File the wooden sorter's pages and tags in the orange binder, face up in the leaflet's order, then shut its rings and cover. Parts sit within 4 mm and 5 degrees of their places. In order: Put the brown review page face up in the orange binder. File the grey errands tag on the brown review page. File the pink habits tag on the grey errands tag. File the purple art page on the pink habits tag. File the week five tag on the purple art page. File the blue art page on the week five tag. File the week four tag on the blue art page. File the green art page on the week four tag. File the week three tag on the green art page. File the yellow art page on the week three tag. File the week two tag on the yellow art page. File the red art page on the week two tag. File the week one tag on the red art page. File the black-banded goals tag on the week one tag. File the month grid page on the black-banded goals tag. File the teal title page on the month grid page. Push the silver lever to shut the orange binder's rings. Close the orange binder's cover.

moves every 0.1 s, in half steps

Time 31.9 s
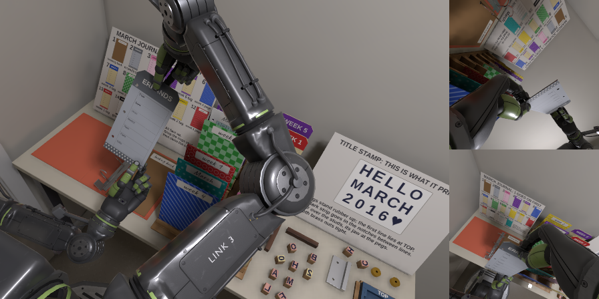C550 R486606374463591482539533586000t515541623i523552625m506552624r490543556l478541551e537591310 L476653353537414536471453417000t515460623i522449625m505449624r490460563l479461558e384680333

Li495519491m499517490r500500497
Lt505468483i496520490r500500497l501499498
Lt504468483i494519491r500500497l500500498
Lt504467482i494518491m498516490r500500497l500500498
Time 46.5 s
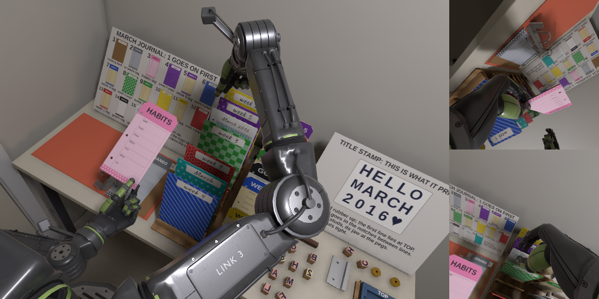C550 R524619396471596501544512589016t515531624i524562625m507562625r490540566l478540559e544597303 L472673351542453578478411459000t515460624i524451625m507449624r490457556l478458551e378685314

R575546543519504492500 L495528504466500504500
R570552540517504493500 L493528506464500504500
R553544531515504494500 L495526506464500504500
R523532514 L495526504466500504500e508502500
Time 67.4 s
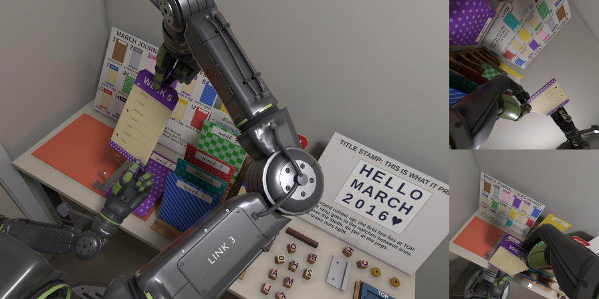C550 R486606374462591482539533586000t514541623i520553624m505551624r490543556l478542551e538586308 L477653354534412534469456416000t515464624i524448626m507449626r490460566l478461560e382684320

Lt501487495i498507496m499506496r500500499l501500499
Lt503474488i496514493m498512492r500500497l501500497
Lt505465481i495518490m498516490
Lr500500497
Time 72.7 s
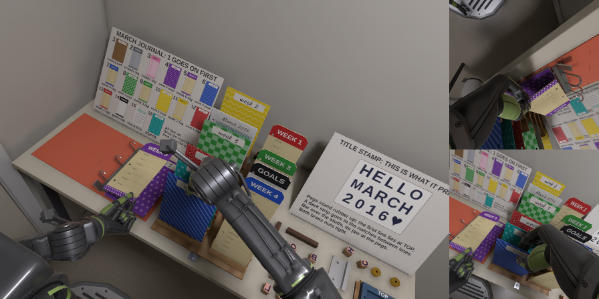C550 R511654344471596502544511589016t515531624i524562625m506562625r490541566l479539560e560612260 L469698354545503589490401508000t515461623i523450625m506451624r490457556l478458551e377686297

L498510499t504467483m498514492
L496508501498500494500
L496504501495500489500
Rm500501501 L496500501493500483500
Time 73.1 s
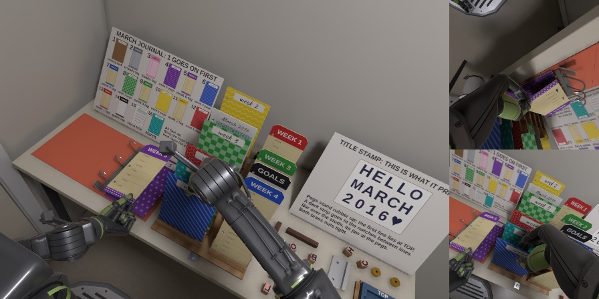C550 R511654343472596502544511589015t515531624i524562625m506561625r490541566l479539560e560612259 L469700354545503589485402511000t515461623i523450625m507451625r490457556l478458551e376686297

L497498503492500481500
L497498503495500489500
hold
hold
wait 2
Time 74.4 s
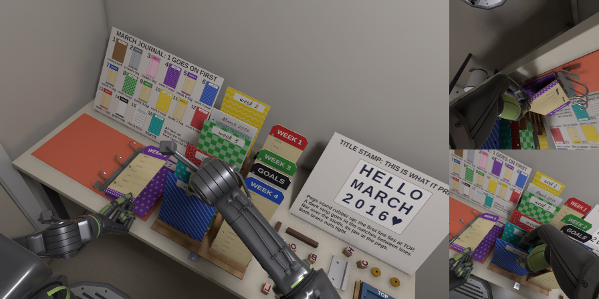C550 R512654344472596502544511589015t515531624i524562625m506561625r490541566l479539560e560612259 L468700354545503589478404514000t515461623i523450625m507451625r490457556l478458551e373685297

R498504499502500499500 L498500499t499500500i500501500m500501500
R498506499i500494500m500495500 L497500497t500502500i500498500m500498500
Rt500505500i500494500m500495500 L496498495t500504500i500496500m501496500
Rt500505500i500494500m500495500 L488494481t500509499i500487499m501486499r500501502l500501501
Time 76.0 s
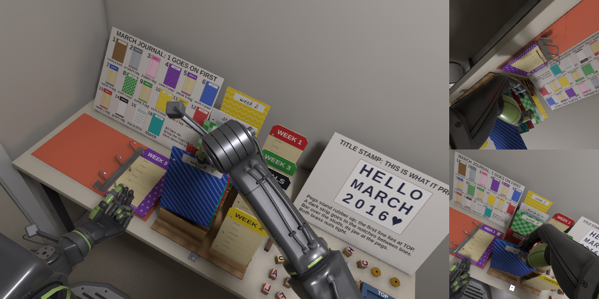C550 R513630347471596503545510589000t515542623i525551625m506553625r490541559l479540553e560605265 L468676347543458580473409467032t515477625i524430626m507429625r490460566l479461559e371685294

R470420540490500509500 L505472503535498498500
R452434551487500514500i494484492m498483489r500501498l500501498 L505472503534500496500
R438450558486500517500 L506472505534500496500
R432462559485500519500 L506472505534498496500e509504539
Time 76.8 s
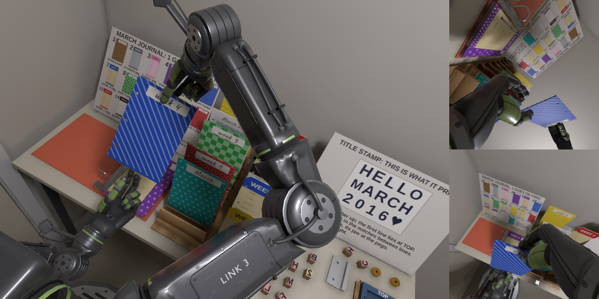C550 R489608371449584483537540584000t515542623i525551625m507553625r490542556l478542551e544593302 L471662348538421548469440426032t515477625i524430626m507429625r490460566l479461560e375686308

R454480536491500513500 L502478501522498498500
R474486518494500508500e477488521 L500486500514500498500
L499494498508500500500
Rt506533482i494483492r499501499
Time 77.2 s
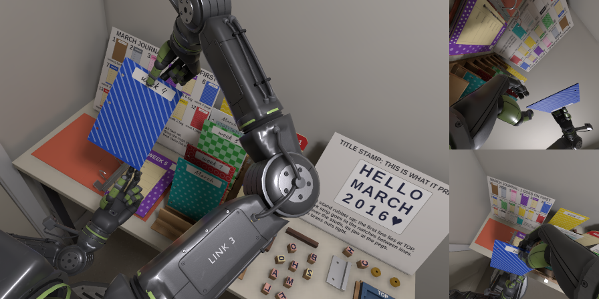C550 R482605376443580478534546582000t515542623i525551625m507553625r490542556l478542551e538590308 L472659348537415538469450419032t515477625i524430626m507429625r490460566l479461560e376686311

L499498498500500500500
R498498499
L501494504501498502500t500494500i500507500m499505500
L504484507499492504500
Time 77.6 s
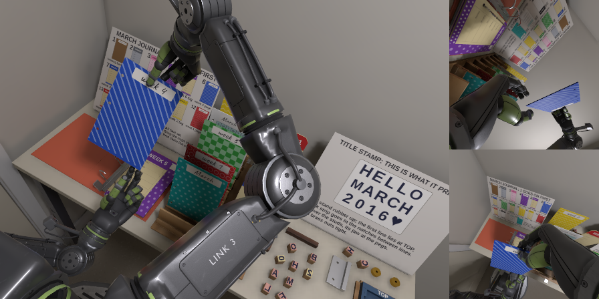C550 R482605376443580479534546582000t515541624i525551625m507553625r490543556l478542551e538590308 L472659348537415538469450419031t515477625i524430626m507430625r490460566l479461560e376686311

L508474512500488506500t500494500i500507500m500505500
L512468513500488508500t500495500i500507500m500505500
L512470513500490506500t500495500i500507500m500505500
L507478508t500495500i500507500m500505500
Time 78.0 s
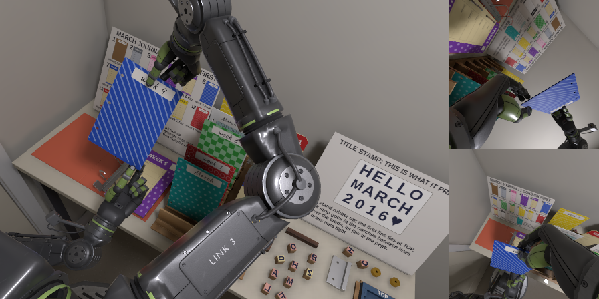C550 R482605376443580479534546582000t515541624i525551625m507553625r490543556l478542551e538590308 L475653351538417541479449417014t515468625i524441626m506437626r490460566l479461560e381686309

L501486504t500495500i500507500m500505500
Rt506534481 L500492500t500495500i500507499m500505500
L500496500t500495500m500506500
Lt500494500m500506500
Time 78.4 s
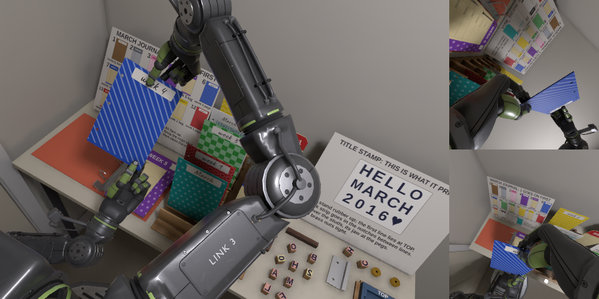C550 R482605376443580479534546582000t515541624i526551625m507553625r490543556l478542551e538590308 L476651352538417542480449417002t515463625i524448626m506443626r490460566l479461560e382686309

L498498499t500499500m500506500
Lt501492497i498505498m500503498r500500499
Lt503478490i496512495m499508494r500500497l500500498
Lt505465482i495518492m499513491
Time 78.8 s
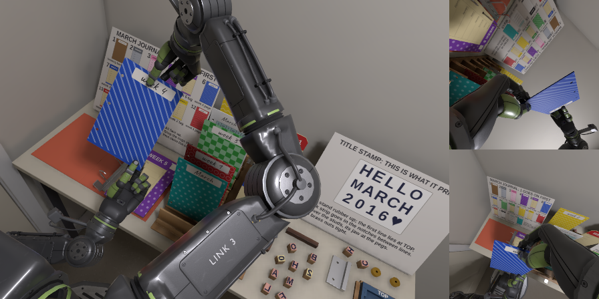C550 R482605376443580479534546582000t515541624i526551625m507553625r490543556l478542551e538590308 L476651352538417542480449417000t515461624i524449626m506448625r490460565l479461559e382686309

Lt505464480i495520490m499515491r500500497l501500497
Lt505466481i495521490r500500497l501500497
Rt507534481i493483491 Lr500500497
Lr500500497l500500498
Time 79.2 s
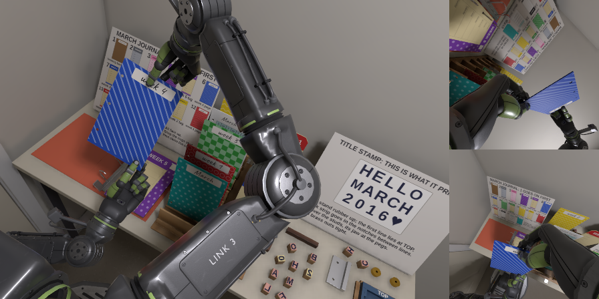C550 R482605376443580479534546582000t515541624i525551625m507553625r490543556l478542551e538590308 L476651352538417542480449417000t514459624i523449626m504448624r490460561l479461556e382686309

Lr500500497l500500498
hold
Lm501514492r500499497l500499498
hold
hold
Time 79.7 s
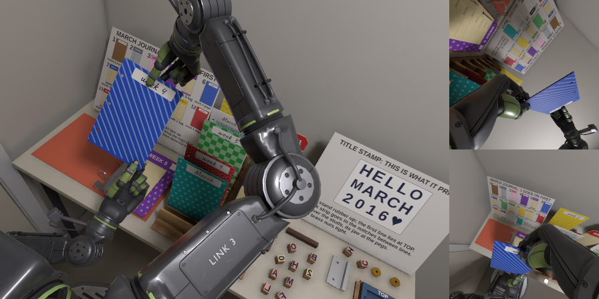C550 R482605376443580479534546582000t515541624i525551625m507553625r490543556l478542551e538590308 L476651352538418542480448417000t515459624i524449626m505448624r491460557l479460552e382686309

Li494520489r499499499l500499499
hold
hold
R497500497t504518492i496491496m498491495 L497502497r500498499l500499499
R495502497t499500500i500499500m500499500 L496504495
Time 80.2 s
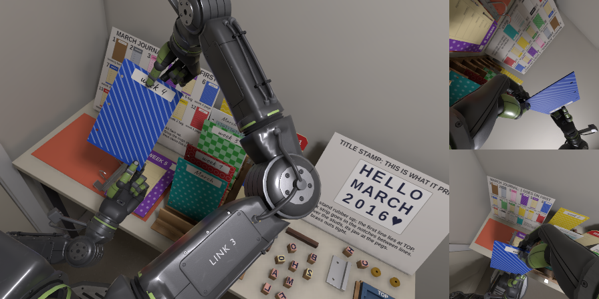C550 R482605376443580479534546582000t515541624i525551625m507553625r490543556l478542551e538590308 L476652352538418542480448417000t515459624i524449625m505448624r490459557l478459552e382686309

R494504495t500498500i500502500m500502500 L494506493
Rt501497500i501504500m501504500 L494508493
R506488500t501493500i500509500m500509500r500499502l500499501 L490518488498500501500
R520476503501500498500t501492500i500510500r500498506l501497503 L487528485494500502500
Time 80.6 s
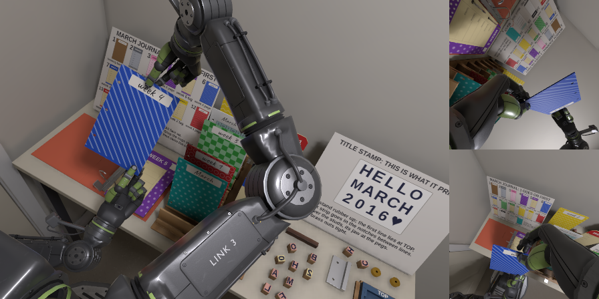C550 R483605376443580479534546582008t515535624i525557625m507560625r490542557l478541551e539590308 L474655350539418543480447418000t515459624i524449625m505448624r490457556l478458551e381686308

R546486493504500493500t500494500i499507500m499505500r500499504l501498505 L490532486484500501500
R570504482507500488500t500498500r501497504 L495532491471502502500
R583522472508500485500r500499505l500500502 L502530493465502502500e501500466
R582534466510500483500l500501503 L505528494465502502500
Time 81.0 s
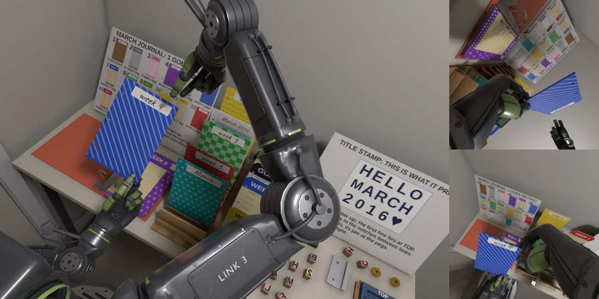C550 R499607372451586483538538584016t515531624i524562625m506562625r490539563l478539556e545591301 L474663349540430559480430431000t515459624i524449625m505448624r490457556l478458551e379686301

R579540464510500483500 L505528496465502502500t504466481i494521489m500513492
R577542465510498483500r500500502l500500503 L503528497463502502500
R577540465511498482500r500500501 L501526498463500502500
R577538465511498480500e534518430 L501526498465500502500
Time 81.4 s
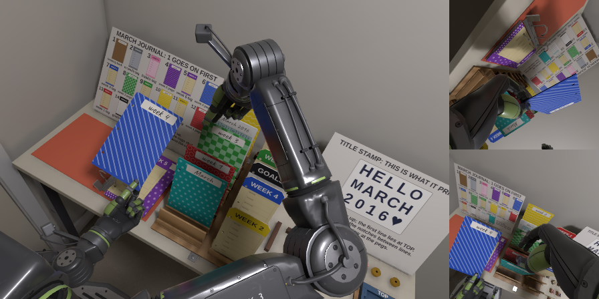C550 R517617364463592490542526587016t515531624i524562625m506562625r490540566l478539559e554598287 L475670349542449575481414453000t515459624i523449625m509448624r490457556l478458551e381686293

R577540465509500481500 L501526498465502502500t504466482m497512493
R577540465510500483500l501500501 L501526498463502502500
R577540465510500483500 L502524499465502502500e516502497
R577538465510500483500 L502526499465502502500e514504519
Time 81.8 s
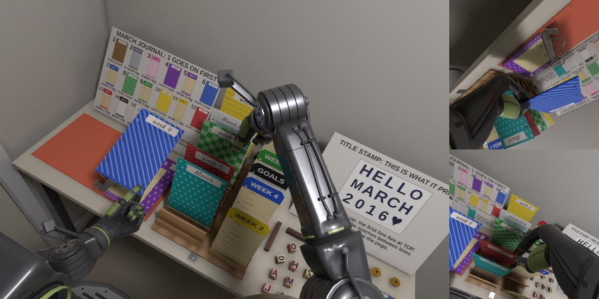C550 R536627357476597497545514588016t515531624i524562625m506562625r490540566l479539560e559602271 L476678349544472585483404478000t514459624i523450625m509448624r490457556l478458551e383685289

R575540466510498483500 L502526499465502502500e514504527
R575542466510498483500 L504526499463502502500e515502531
R573548466510500483500 L504536499465502502500e512502540
R564548471508500485500 L502542499469502501500e508502533
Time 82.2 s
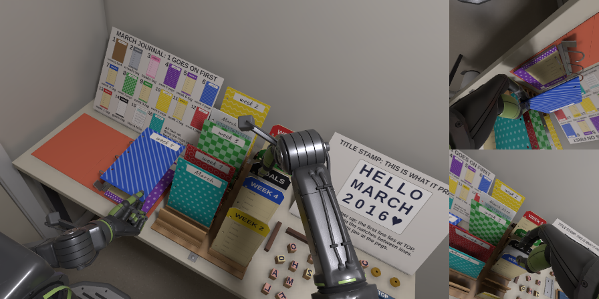C550 R553637350489599504545502589016t515531624i524562625m506562625r490540566l479539560e561607255 L478686349545496589485401504000t514459624i523450625m509448624r490457556l478458551e386686296

R538540481505500490500 L500538500480500502500e502502514
R512526492503500495500 L498528501492500500500
R499512498 L498516501t506466482i495520490m496514493
R498506499 L496508501
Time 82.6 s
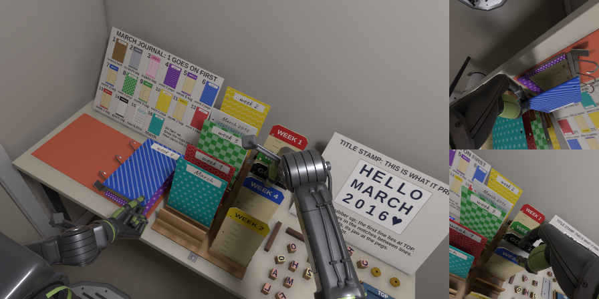C550 R557643348492600505545499589016t515531624i524562625m506562625r490540566l479539560e561608250 L478692349546503589485402511000t514459624i523450625m509447624r490457556l478458551e385686298

hold
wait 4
R496496499
hold
hold
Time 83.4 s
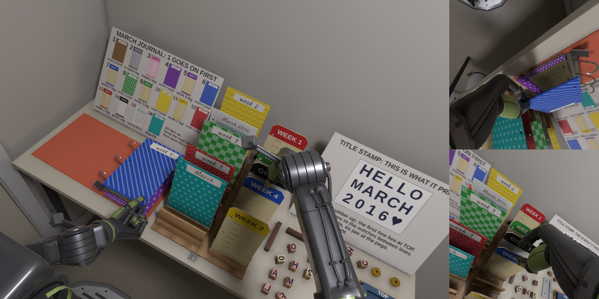C550 R557643348492600505545499589016t515531624i524562625m506562625r490540566l479539560e561608249 L478692349546503589485402510000t514459624i523450625m508448625r490457556l478458551e385686298

R498496499
hold
R498498499 Lt506466481i494519490m497514491
R495506497 L496500501498500494500
R493514496 L494504502497500488500
R493520496 L492506502498502486500t507466481m501512493
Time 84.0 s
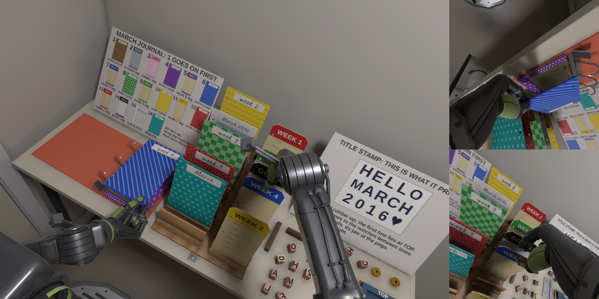C550 R557645348492600505545499589016t515531624i524562625m506562625r490540566l479539560e560609249 L477693349546502589481402512000t514460624i524450625m503448624r490457556l478458551e384686298

R493522496 L492506502498502486500
R494520495 L494504502499500488500
R496516495 L496504501499500490500m498514492
R497508497 L496508501
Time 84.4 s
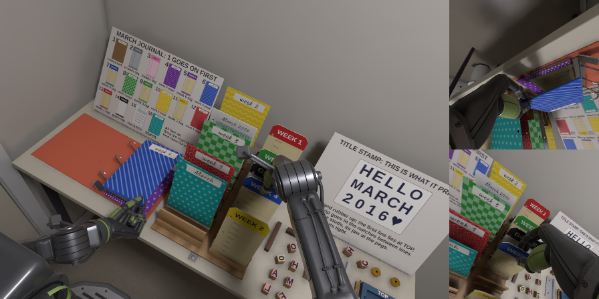C550 R556649347492600505545499589016t515531624i524562625m506562625r490540566l479539560e560610248 L477694350546499589472405513000t515460624i525450625m507447624r490457556l478458551e380686298

L496510501
L498510499m502512494
L498512499499500498500t507465481m504510495
L498514499499500496500
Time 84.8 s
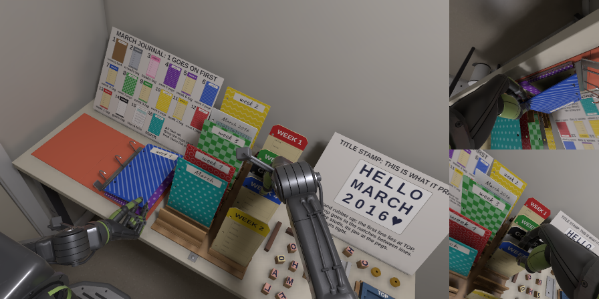C550 R556650347492600505545499589016t515531624i524562625m506562625r490540566l479539560e560610247 L476697350546499589472405514000t515460624i525450625m502448624r490457556l478458551e378686298

L498514501498500494500t506465481m503511494
L496508501494500487500i493519490m499513493
L494502502491500482500
L494498502494500487500e486500508
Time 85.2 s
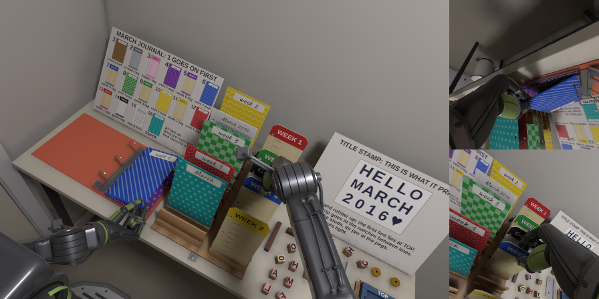C550 R556650347492600505545499589016t515531624i524562625m506562625r490540566l479539560e560610247 L476699350546499589465408517000t515460624i524450625m504448625r490457556l478458551e376686297

hold
hold
hold
R498502499t500504500i500496500m500495500 Lt503481493i497510496m502507497
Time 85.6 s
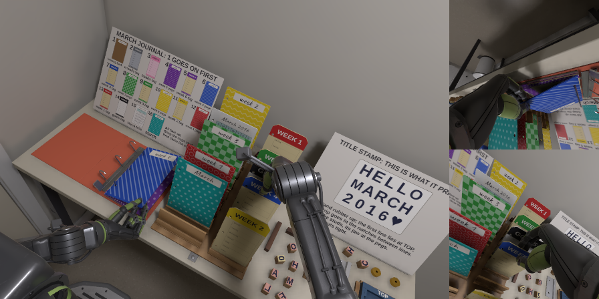C550 R556650347492600505545499589016t515531624i524562625m506562625r490540566l479539560e560610248 L476699351546499589462409518000t514460624i524450625m502448624r490457556l478458551e375686299

R498504499502500501500 Lt500499500i500501500m500501500
R498504499t500504500i500496500 L494498495t500502500i500498500m499498500
Rt500504500i500495500m500495500 L492496488t500503500i500495500m499496500
Rm500495500 L483492470t501509499i500486499m499488500r500501502l500501501
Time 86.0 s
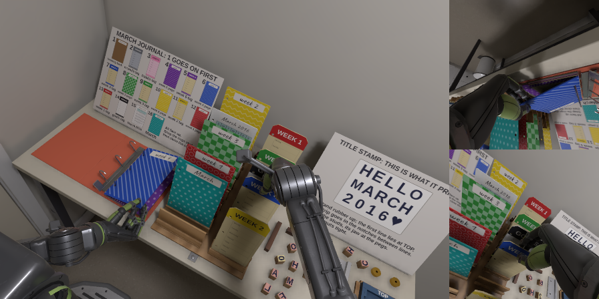C550 R556651347492599506545498589005t516536624i524556625m506556625r490540566l479539560e560610247 L475699349546499589462409518003t514463624i524447625m501444625r490457556l478458551e374686298

Rt499504500i499495500m500495500 L474482453t501516499i500481500m501482500r500503503l500500503
Rt499504500i499495500m500495500 L482458466t501512500m503486500r500502506l500501503
R498496499t500504500 L492438488506500498500i500492500r500501504l501502506
R498492501t501507498i499497499m500497498l500500499 L499438502518498499500m503500500r500500503
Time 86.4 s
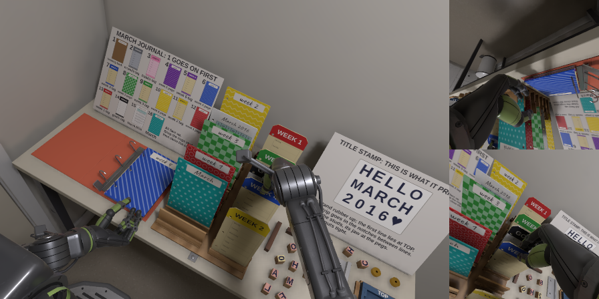C550 R556651347492599506545498589000t515538625i524552626m506552626r490540566l479539560e560610247 L472689343546495589461409515032t515477624i524430625m504429625r490460561l478460556e372685293

R499484504t503521491i498491496m499491494r500501498l500500498 L500450506530496502500m503501500r500500502l500500503
R502462508t505533482i496485492m498485490r500500497l500500497 L498460507534494503500r500500502l500500502e504500501
R503436510t505534481i496483491m498483490r500500497 L497468505535494500500r500500502
R504410513499500498500t505534481i496482491m498482489r500500497l501501497 L497472505537494500500r500500502
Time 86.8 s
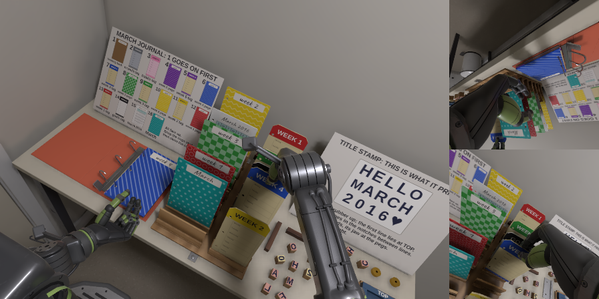C550 R557641348492599506545498589000t515542623i521553625m507552625r490540563l479540557e560609249 L472680344543473586462408490032t515477624i524430625m506430625r490460564l478460559e373685292

R506396515t504533482i498480490r500500497 L497474505536496502500r500500502
R507390517l501501498e500468535 L497474505536496502500r500500502
R507390517i495481491r500500497l500500498e498460542 L498472507535496500500
R507390517 L498472507535496500500
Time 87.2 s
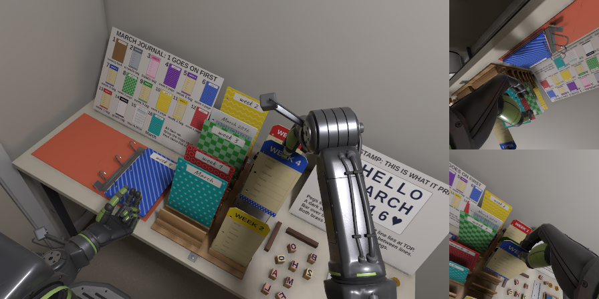C550 R559617352492599506545498589000t516541624i524552625m506552625r490540560l479540554e561602257 L472674345541451577463414465032t515477624i524430625m506430625r490460566l478461559e373685294

R505390517r500501497l500500498 L498472507536494502500l500500501
R495394520498500501500 L497472505535494500500
R480400523497500503500i495483491r500501498l500501498 L498470507535496500500
R445430524493500506500 L498472507536496502500
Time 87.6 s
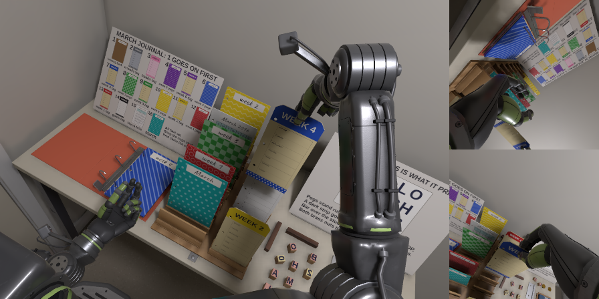C550 R557595356489599505545501589000t515541624i523552625m506552625r490541557l478541552e558593270 L472667346539432562465427441032t515477624i524430625m506430625r490460566l478461560e374686299

R414462527492500509500 L496472507536496502500
R400486527491500511500i497481491m499483490r500501499e479476550 L496472507535496500500e506498542
R393500525489500512500e479480548 L498470507534496501500
R393506525489500514500e477486550 L498476507527496500500
